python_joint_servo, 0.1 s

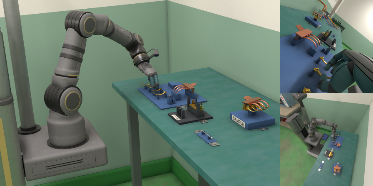R joints -27 17 6 104 -43 87 145, 428 73 828, 17 -17 -97, -9 -98 16, 4, tips 15 27 90, 15 51 91, 5 36 62. Torso joints 358. Base. Camera -163 -1524 1399, 30 90 -32, 94 -33 -5
arm.servo_j([-0.465, 0.298, 0.111, 1.808, -0.750, 1.516, 2.523])
arm.gripper.move(0.004)
arm.move_thumb(0.015, 0.027, 0.090)
arm.move_index(0.015, 0.051, 0.091)
arm.move_middle(0.005, 0.036, 0.062)
torso.move(0.358)
base.move(0.000, 0.000, 0.000)

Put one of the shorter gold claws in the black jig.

arm.servo_j([-0.463, 0.329, 0.108, 1.795, -0.742, 1.514, 2.538])
arm.move_index(0.015, 0.052, 0.091)
